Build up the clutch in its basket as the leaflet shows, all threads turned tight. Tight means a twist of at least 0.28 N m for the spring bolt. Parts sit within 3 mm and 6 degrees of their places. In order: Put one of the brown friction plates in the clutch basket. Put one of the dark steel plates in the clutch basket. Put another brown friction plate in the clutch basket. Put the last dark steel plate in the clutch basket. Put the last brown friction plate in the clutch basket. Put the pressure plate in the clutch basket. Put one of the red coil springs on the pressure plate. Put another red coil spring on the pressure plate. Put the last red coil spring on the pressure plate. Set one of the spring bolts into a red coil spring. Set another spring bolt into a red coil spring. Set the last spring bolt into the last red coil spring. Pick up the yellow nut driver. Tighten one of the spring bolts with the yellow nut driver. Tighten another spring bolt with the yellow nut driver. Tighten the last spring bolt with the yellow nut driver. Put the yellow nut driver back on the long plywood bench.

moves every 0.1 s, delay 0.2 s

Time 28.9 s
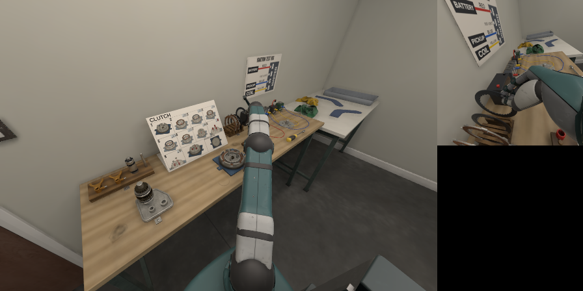C537 R552605480455558568586508550000t515540624i527549625m505551625e535568339 E468537

R512502455499515520500
R501504455498514520500
R494506455497514520500t505532483i492485493m499486492
R486507455497513520500
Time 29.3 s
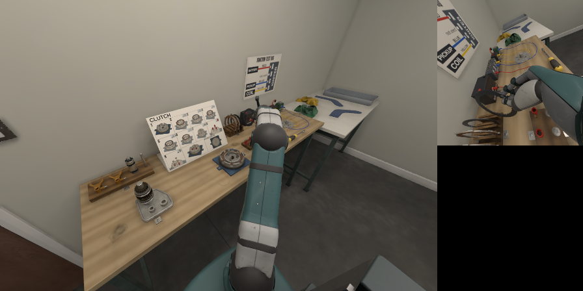C537 R560605461458545579590533529000t515540624i527549625m505551625e534553324 E468537

R480507455496513520500
R475508455495513521500
R471509455495513520500
R470509454494513520500
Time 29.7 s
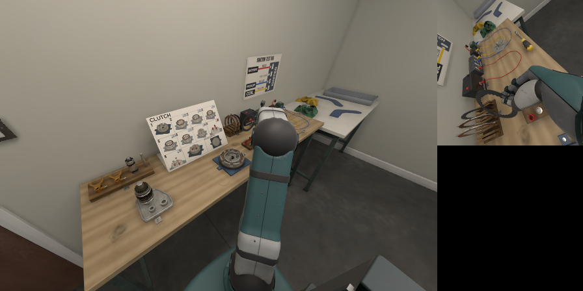C537 R554607442462536585579560510000t515540623i524550625m508551625e530543309 E468537

R469509455494513519500
R469508455493513518500
R469508455493513518500
R468507455493513517500
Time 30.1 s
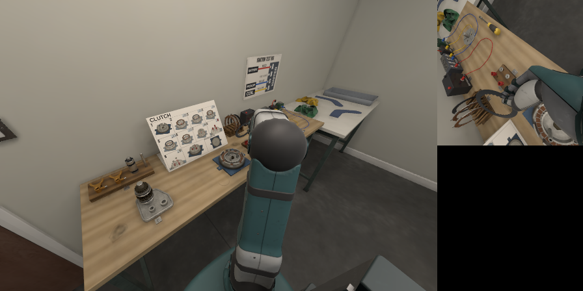C537 R542611422469532590559580491000t515540623i524550625m508551625e525537294 E468537

R468508456492513516500
R470507458492512514500
R473506463493511512500
R479504473494508509500
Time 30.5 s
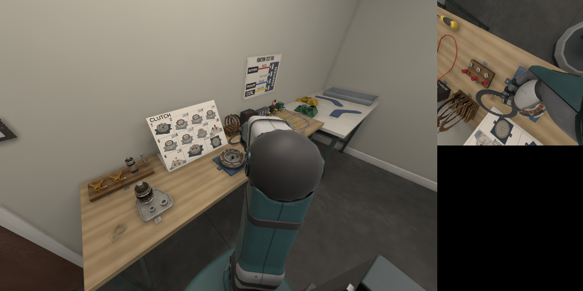C537 R530614402480535591534590473000t516540623i524550625m508551625e522535279 E468537

R485503483496504505500
R491501492497502503500
R495501497
R497500500
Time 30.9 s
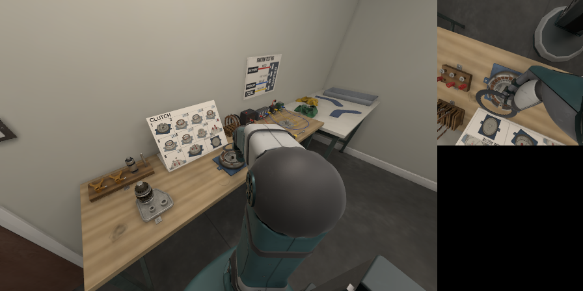C537 R524616392485539591520591464000t516540623i524550625m508551625e522535272 E468537

hold
hold
hold
R500500500
